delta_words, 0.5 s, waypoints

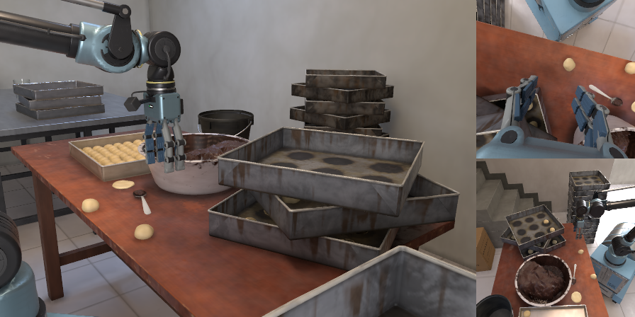R -170 280 973, 1 100 0, -61 0 79, 78. Camera 478, 0 27 96, 100 0 0

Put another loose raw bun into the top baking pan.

R left 61 down 120 away 6 tipaway 0
